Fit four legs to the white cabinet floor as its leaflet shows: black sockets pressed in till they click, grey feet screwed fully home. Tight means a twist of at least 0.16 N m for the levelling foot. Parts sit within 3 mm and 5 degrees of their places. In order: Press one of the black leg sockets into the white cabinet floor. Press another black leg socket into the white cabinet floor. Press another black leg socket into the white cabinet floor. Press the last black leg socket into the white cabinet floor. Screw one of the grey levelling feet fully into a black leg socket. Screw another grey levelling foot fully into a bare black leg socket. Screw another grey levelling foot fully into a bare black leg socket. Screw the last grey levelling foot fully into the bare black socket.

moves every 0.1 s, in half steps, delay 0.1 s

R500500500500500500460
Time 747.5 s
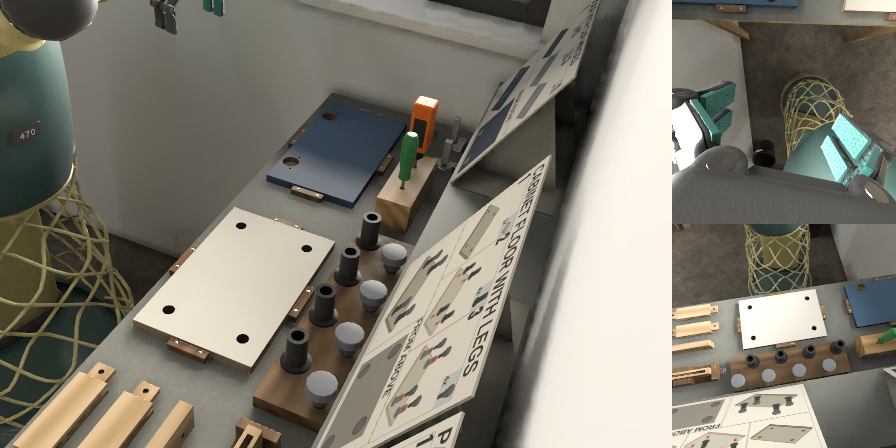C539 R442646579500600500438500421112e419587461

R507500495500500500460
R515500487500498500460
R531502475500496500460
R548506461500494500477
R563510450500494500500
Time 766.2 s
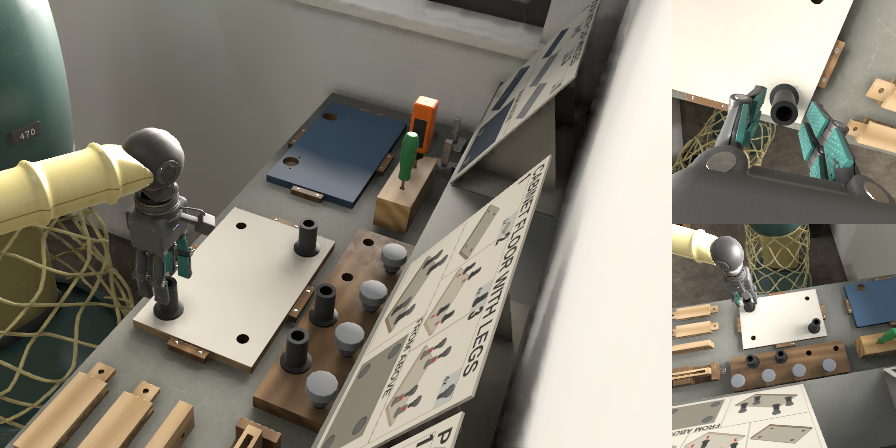C539 R450697451500600500462500408054e355631378

R556474475e528492512
R574482466e542496517
R586486463e544500517
R590490460e550500521
R591494459e551500523
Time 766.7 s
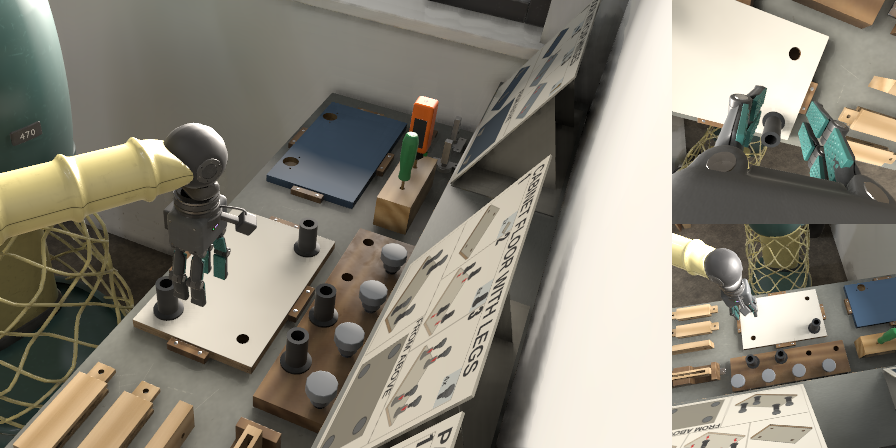C539 R469691442500600501462500408054e366630382

R591496459e552504524
R589498459e553506526
R590500458e555506529
R585504461e553510529
R574510469
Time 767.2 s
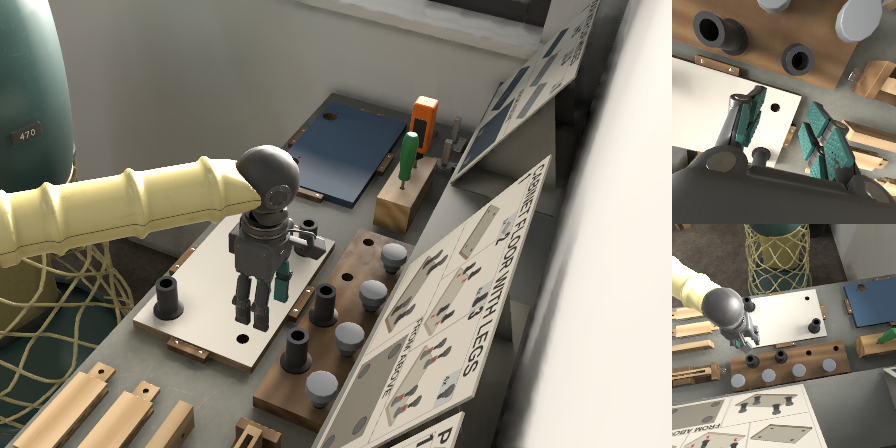C539 R493691430499600501461500408054e381632390

R559512475
R539510482
R522506489
hold
R503502500
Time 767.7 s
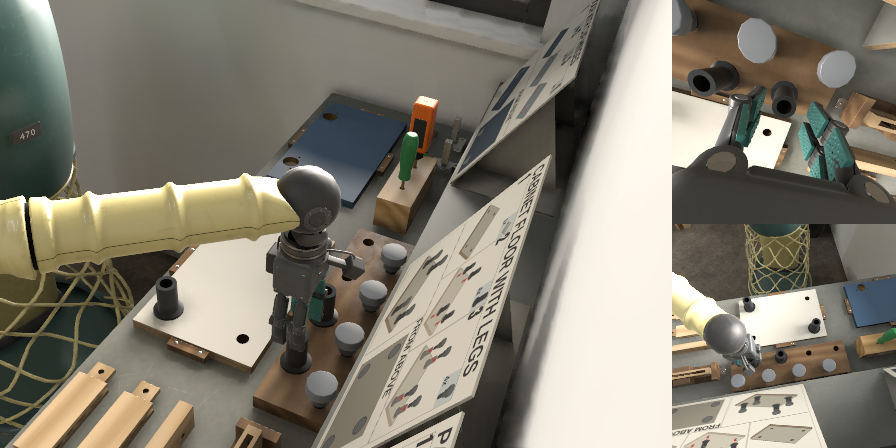C539 R503693426500600500461500408054e387633394

hold
hold
R498512501
R498526501
R500542500
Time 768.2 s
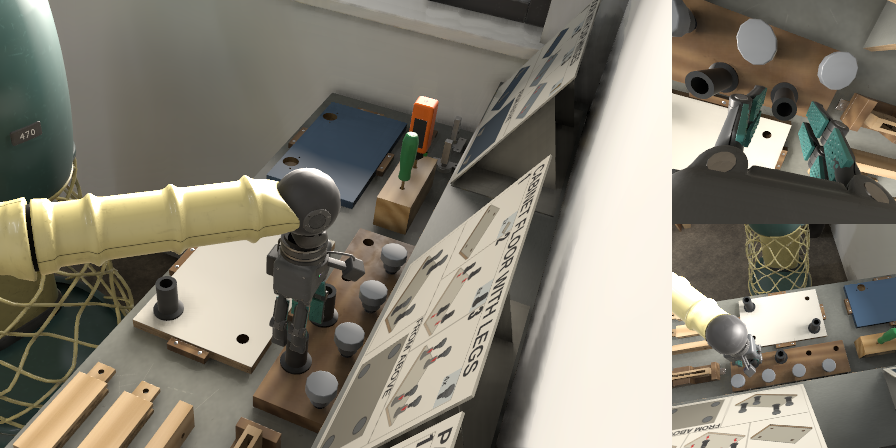C539 R503696426500600500462500408054e387635394

R502554499
R500554500
R500544500
R500528500
R500514500500500500460
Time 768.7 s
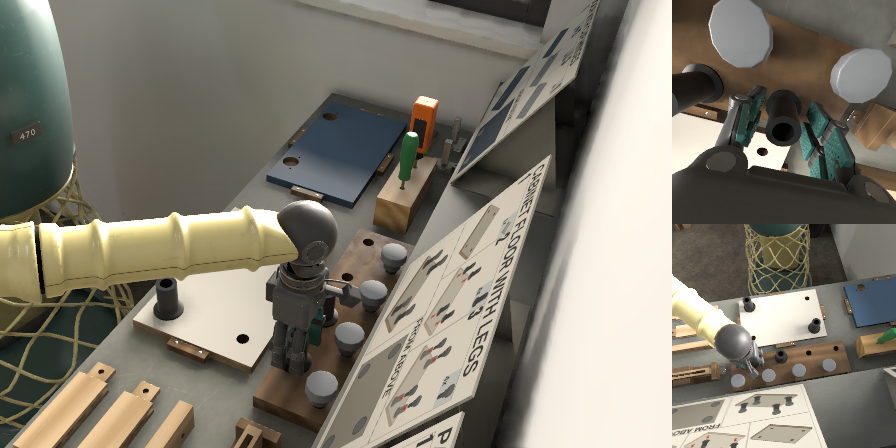C539 R503709426500600500462500408054e388640393

R498506501500500500460
R498504501500500500460
R500500500500500500467
hold
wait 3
R500484500
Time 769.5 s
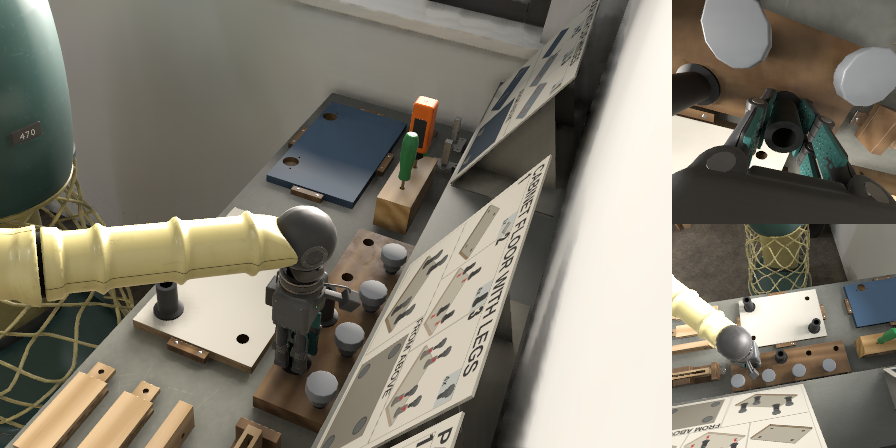C539 R503710426500600500462500408030e388641393

R497466502
R488460511
R476468522
R462482532
R451494538
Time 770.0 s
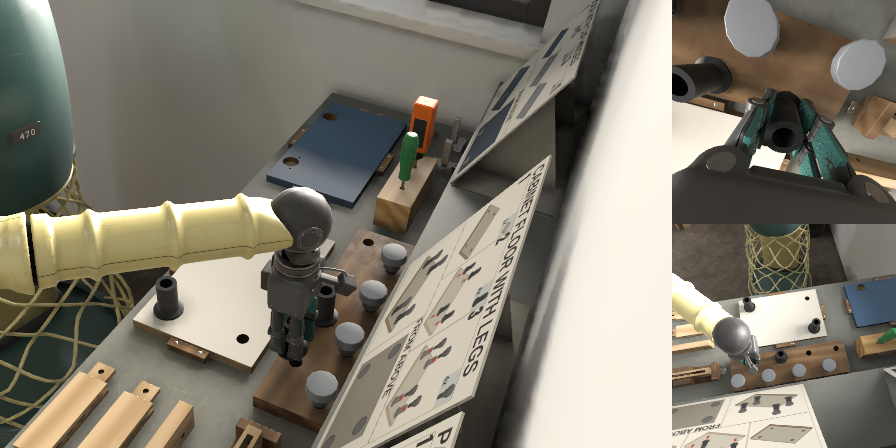C539 R499702429500600500461500408030e384636391

R452504537e476506483
R463512531e481510487
R477518519
R488514511
R495506506
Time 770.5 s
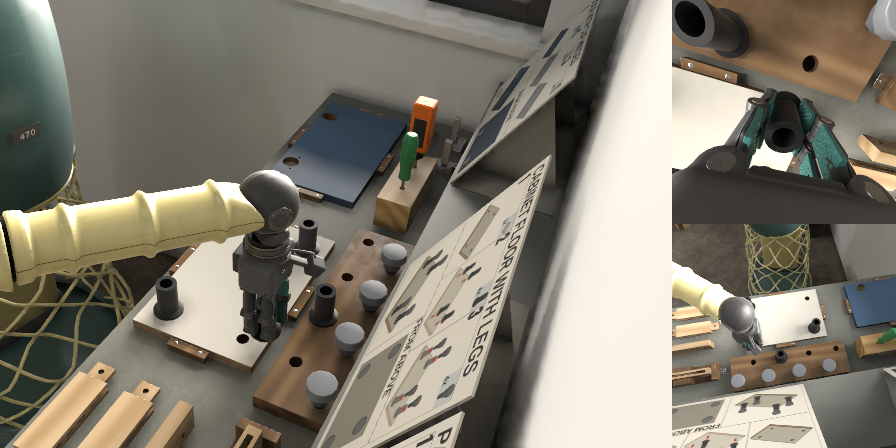C539 R489705437500600500461500408030e380637388

hold
hold
R491502501
R480504502
R470504502
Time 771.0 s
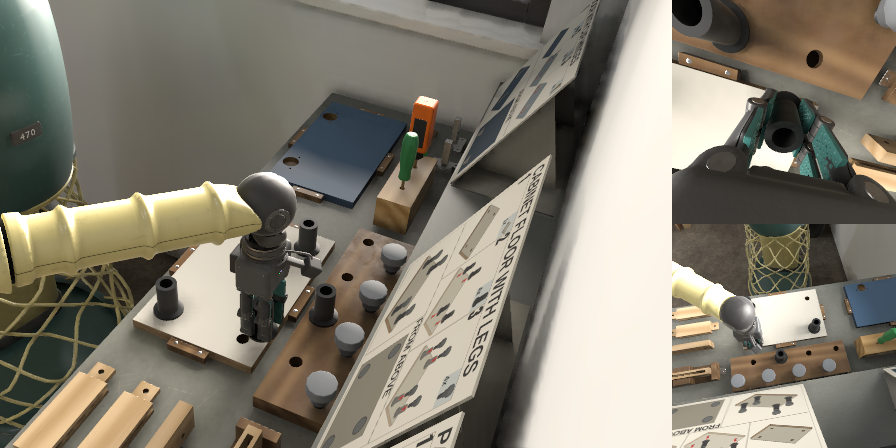C539 R488706437500600500462500408030e378637387

R465504503
R474506504
R485506503
R493508500
R497510500
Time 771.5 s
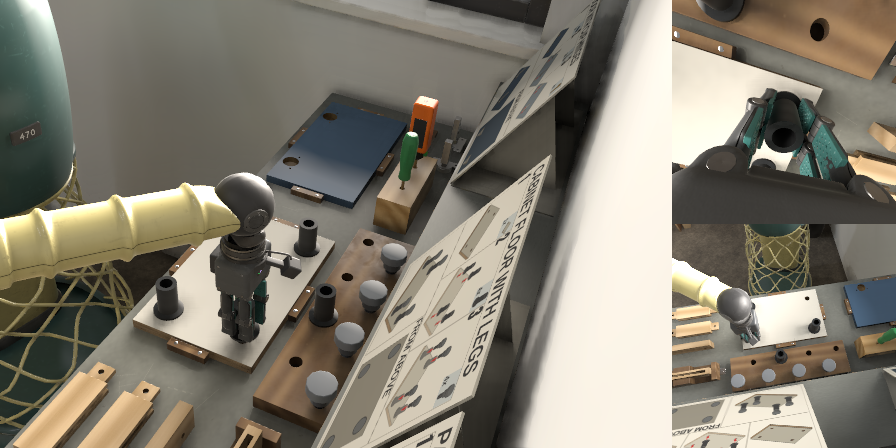C539 R481707438500600500462500408030e374637385

R500512500
R501514502
R501510502
hold
hold
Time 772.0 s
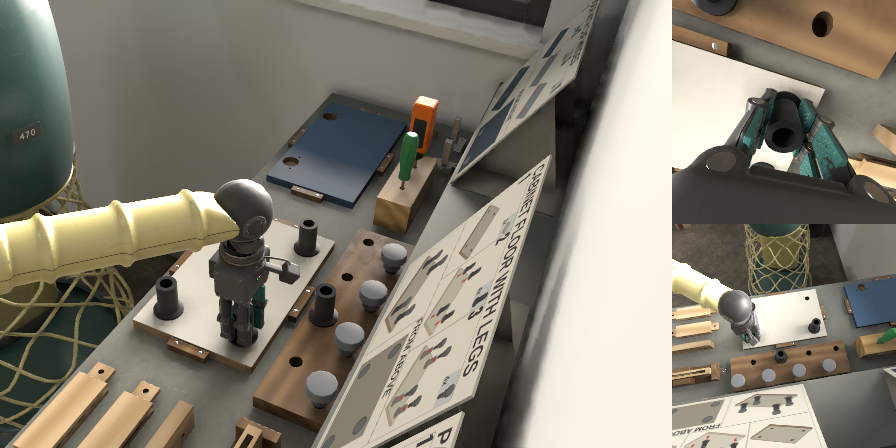C539 R481709438500600500462500408030e374638385

R500514500
R500524500
R500526500
R500528500
R500528500
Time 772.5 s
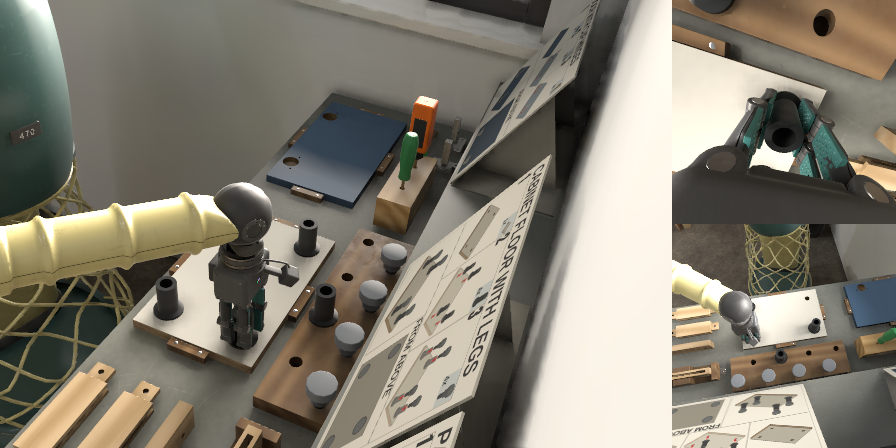C539 R481712438500600500462500408030e374639385

R500522500500500500500
R500512500
R500502500
R500500500
hold
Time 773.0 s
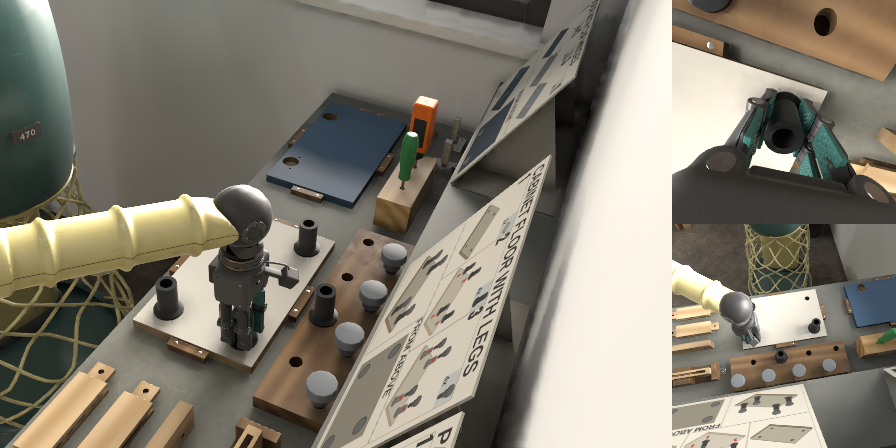C539 R481712438500600500462500408030e374639385

hold
R500500500500500500524
hold
hold
hold
R500494503
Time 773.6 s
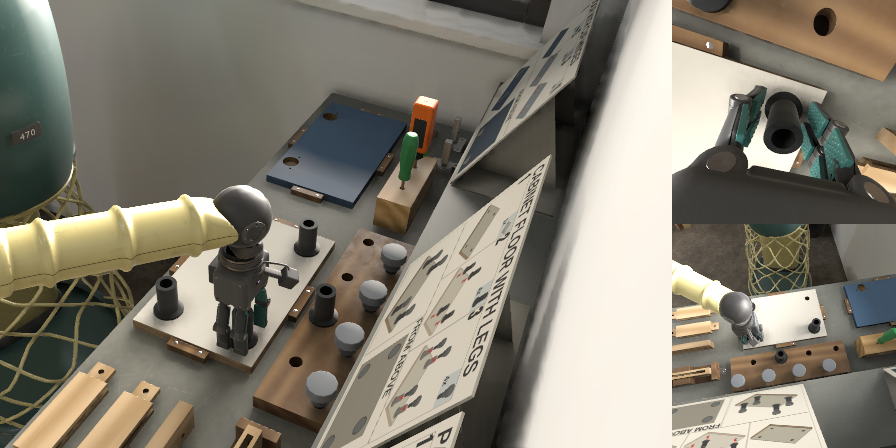C539 R481712438500600500462500408054e374639385

R500484503
R500468500e497492500
R500454500
R500448500
R500442500
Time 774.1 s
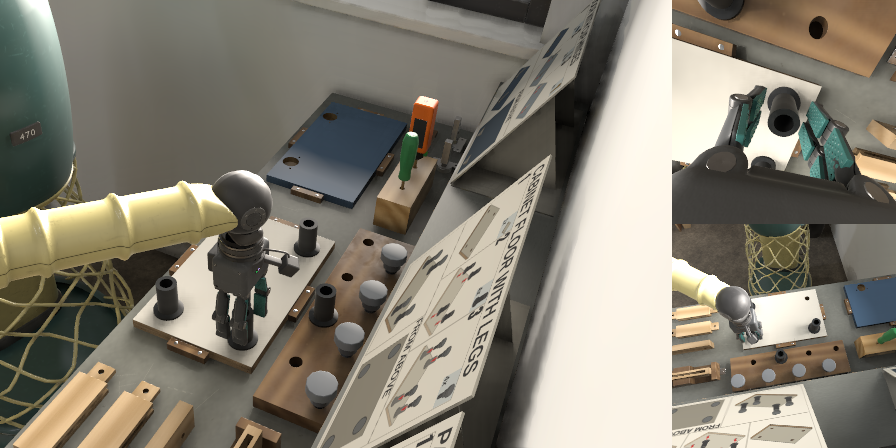C539 R481703438501600500462500408054e373635385

R512448506
R532458514
R554472523
R574480531
R583486534
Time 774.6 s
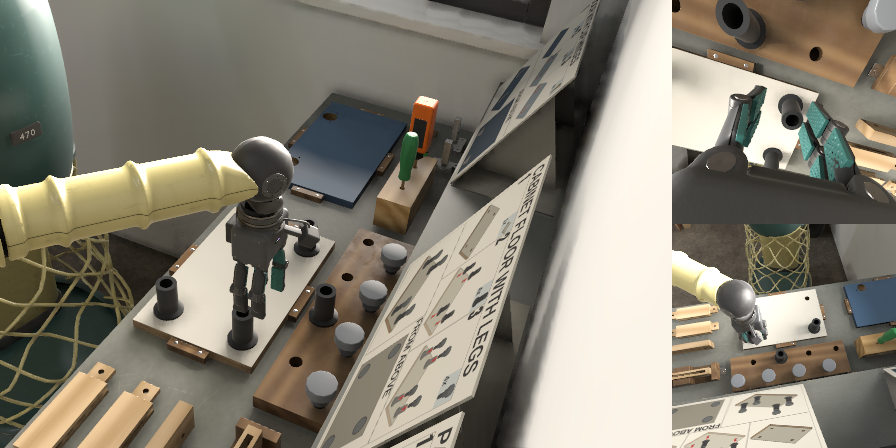C539 R492692442500600500462500408054e383630392

R586492534e577508553
R580500533e572512552
R567508528
R548510519
R531510512
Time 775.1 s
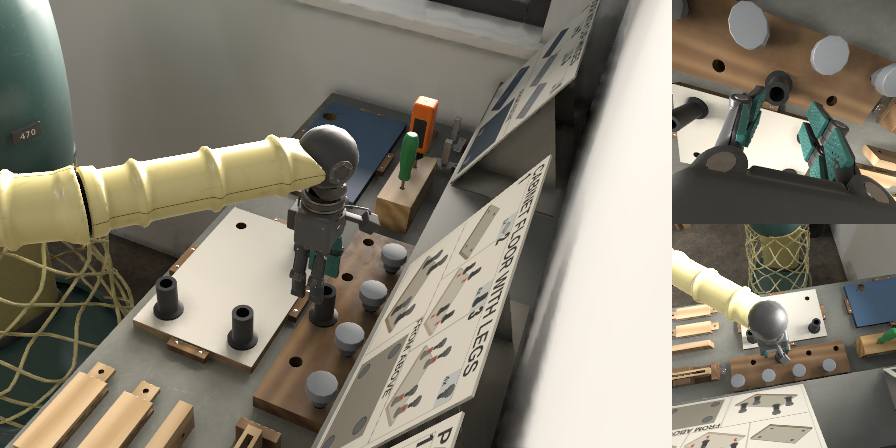C539 R511692450500600500461500408054e400632404

R517510507
hold
hold
hold
hold
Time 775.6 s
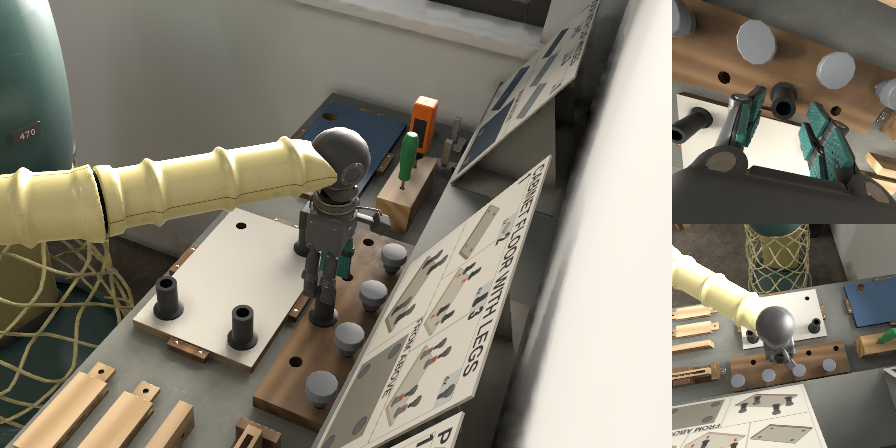C539 R513694451500600500461500408054e402633406

R500512500
R500526500
R500544500
R501554502
R501552502
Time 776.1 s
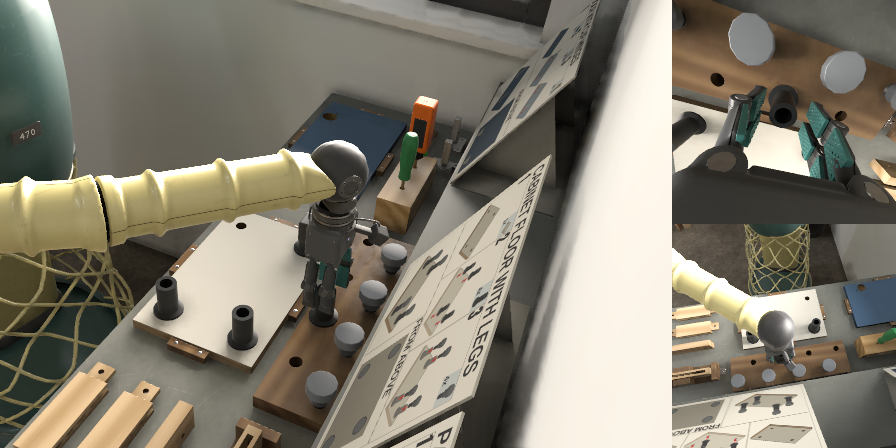C539 R514702451500600500462500408054e402637405

R500542500
R500528500
R500516500500500500460
R500506500500500500460
R498502501500500500460
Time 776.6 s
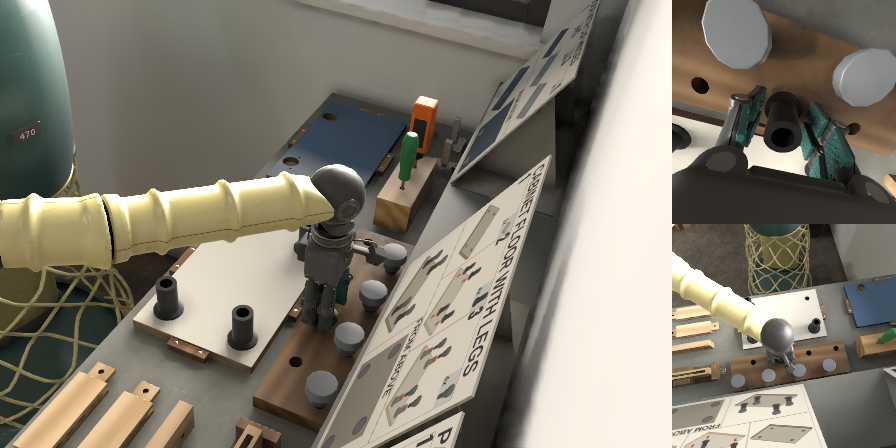C539 R514710451500600500462500408040e403640405

R498500501500500500460
hold
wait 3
R500482500
R498466504
R487458524
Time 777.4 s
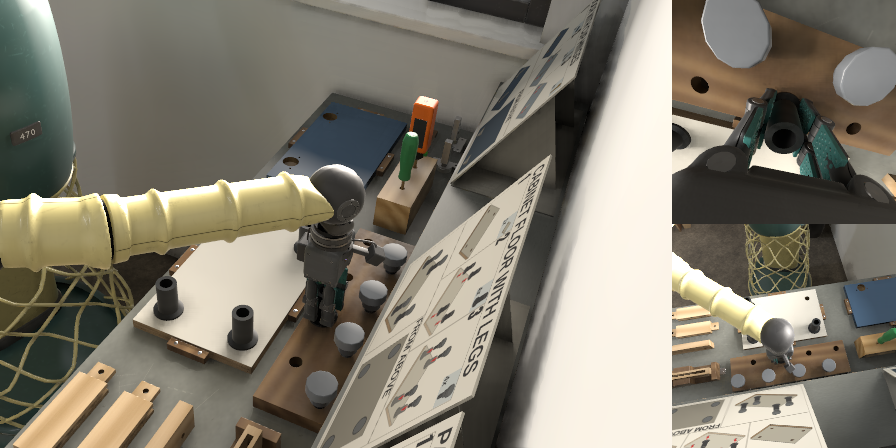C539 R514707451500600500462500408030e403638405

R475464545
R464468563
R458472575
R453476583e500486503
R452480584
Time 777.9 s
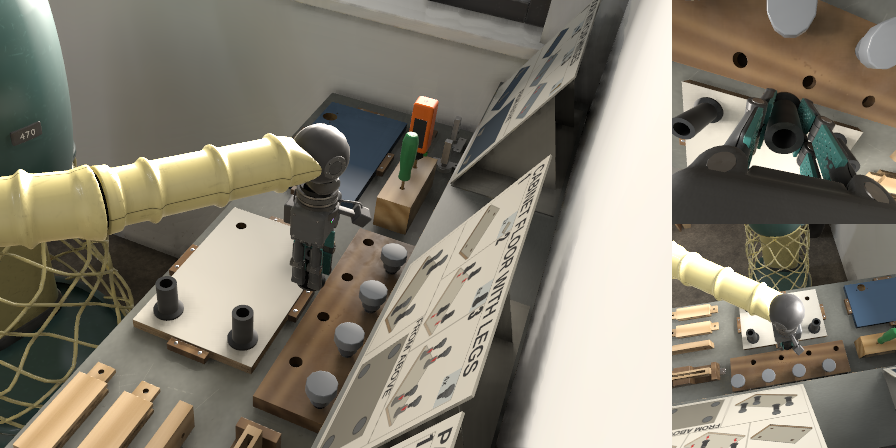C539 R505698466501600499462500408030e401632405

R451484587
R451488587
R450496588
R451504587
R453512583
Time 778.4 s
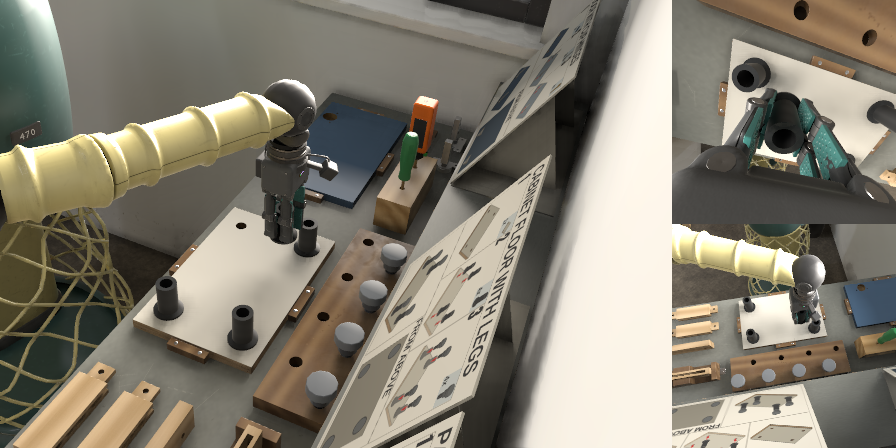C539 R492695489501600499462500408030e404628409

R454522580e521508519
R463532566e519516516
R473538549e518520514
R484532529
R490522514
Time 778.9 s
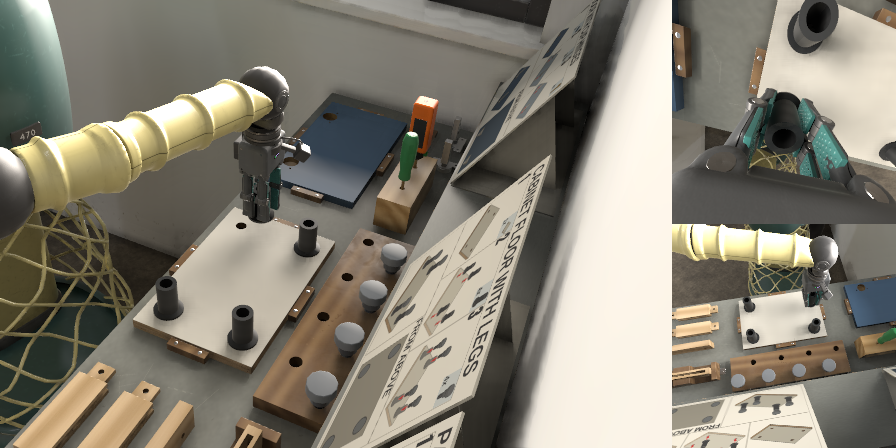C539 R482703507500600500462500408030e409631413

R496512505
hold
hold
hold
R491500501
